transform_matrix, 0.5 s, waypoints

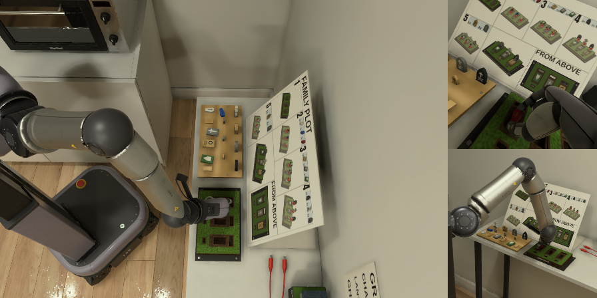R 304 -529 41, 34 27 -90, 64 -77 1, 15, tips 13 21 104, 12 58 105, 5 38 53, -9 35 47. Base. Camera 65 -764 1065, 32 30 -90, 68 -74 0
matrix: 0.694 0.635 0.340 0.304 0.575 -0.772 0.271 -0.529 0.434 0.007 -0.901 0.041; gripper: 0.015; thumb: 0.013 0.021 0.104; index: 0.012 0.058 0.105; middle: 0.005 0.038 0.053; ring: -0.009 0.035 0.047
base: 0.000 0.000 0.000

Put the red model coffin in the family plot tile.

matrix: 0.668 0.661 0.342 0.306 0.604 -0.750 0.270 -0.530 0.435 0.026 -0.900 0.034; gripper: 0.000; thumb: 0.014 0.032 0.101; index: 0.014 0.048 0.102; ring: -0.009 0.036 0.047
